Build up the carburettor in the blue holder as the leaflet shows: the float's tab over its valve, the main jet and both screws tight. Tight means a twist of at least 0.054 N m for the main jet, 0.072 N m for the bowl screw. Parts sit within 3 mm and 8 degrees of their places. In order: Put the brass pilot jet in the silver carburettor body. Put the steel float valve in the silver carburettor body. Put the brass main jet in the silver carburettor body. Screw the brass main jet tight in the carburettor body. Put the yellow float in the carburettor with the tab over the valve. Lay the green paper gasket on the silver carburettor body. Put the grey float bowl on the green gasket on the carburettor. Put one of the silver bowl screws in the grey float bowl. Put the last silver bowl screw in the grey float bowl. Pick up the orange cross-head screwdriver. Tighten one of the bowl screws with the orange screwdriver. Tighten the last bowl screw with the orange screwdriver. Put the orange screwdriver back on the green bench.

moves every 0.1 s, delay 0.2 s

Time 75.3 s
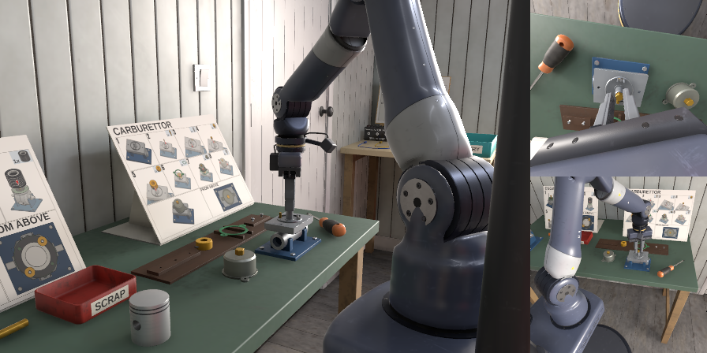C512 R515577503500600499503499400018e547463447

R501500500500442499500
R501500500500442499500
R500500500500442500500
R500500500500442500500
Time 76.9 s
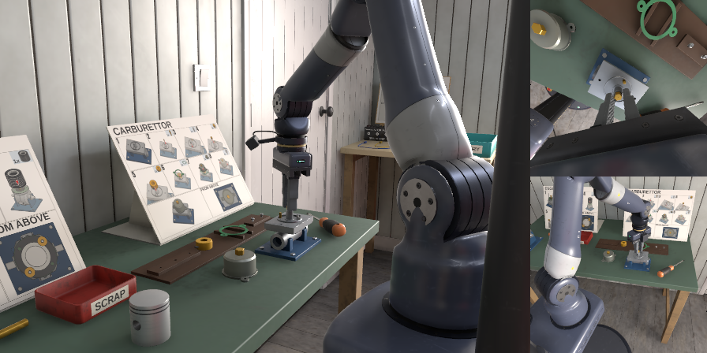C512 R515576503500600500457500590018e547463446

R500499500500451500500
R500500500500470500500
R501500500500489500500
R501500499
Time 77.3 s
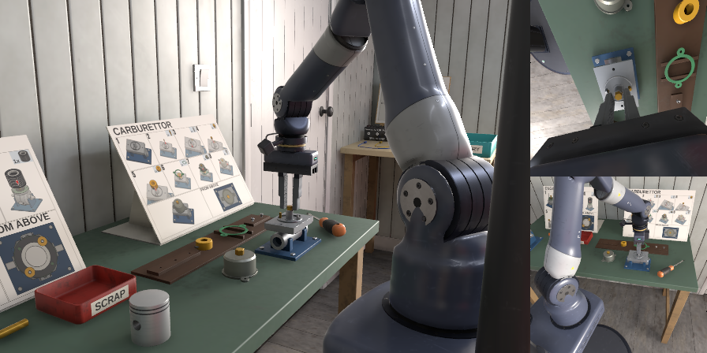C512 R515576503500600500406500535018e547463446

hold
hold
hold
R501499500500501500481
hold
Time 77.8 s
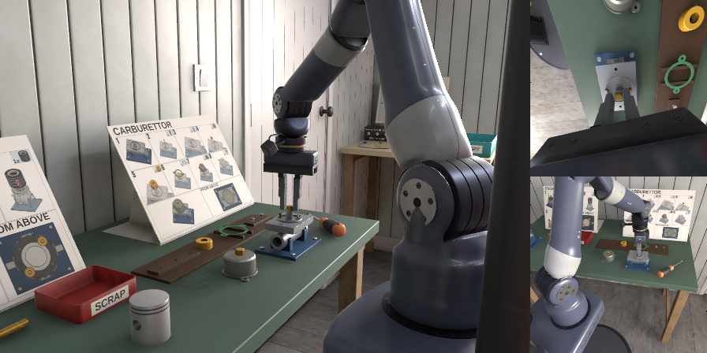C512 R515577503500600500405500531018e547463446

hold
hold
hold
hold
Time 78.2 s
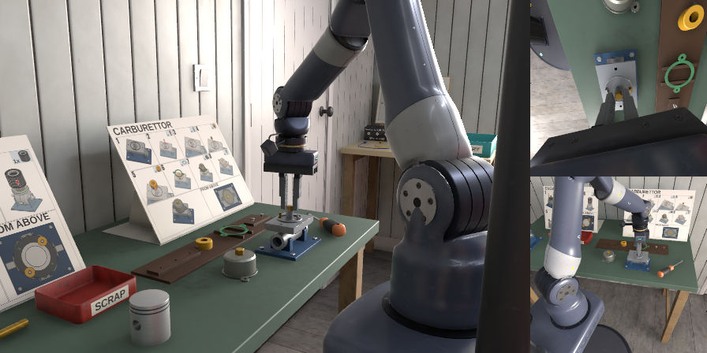C512 R515576503500600500405500532012e547463446

R500500499500511500500
R500500499500532500500
R500500500500548500500
R500500500500555501500
